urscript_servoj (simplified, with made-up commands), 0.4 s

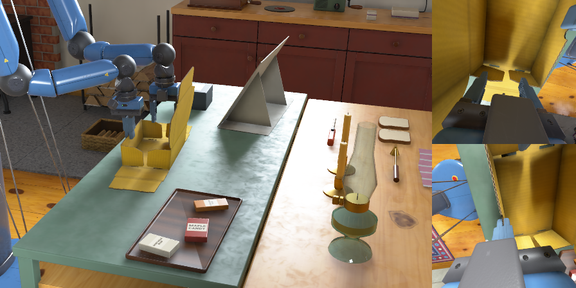R joints -29 7 92 -2 -97 -61, 439 -20 69, 6 0 -100, 100 0 6, 2. L joints -14 16 82 0 -98 -76, 524 108 82, 2 0 -100, -100 0 -2, 70. Torso joints 768. Base. Camera 998 -1734 819, -15 91 -40, 98 17 3
right: servoj([-0.5123, 0.1232, 1.6080, -0.0300, -1.6848, -1.0625])
right: rq_move(249)
left: servoj([-0.2408, 0.2840, 1.4325, -0.0079, -1.7017, -1.3278])
left: rq_move(65)
set_torso([0.768])
set_base([0.000, 0.000, 0.0000])

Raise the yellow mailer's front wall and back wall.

right: servoj([-0.5078, 0.1295, 1.6011, -0.0243, -1.6922, -1.0662])
right: rq_move(194)
left: servoj([-0.2523, 0.3000, 1.3699, -0.0008, -1.6720, -1.3165])
left: rq_move(64)
set_torso([0.767])
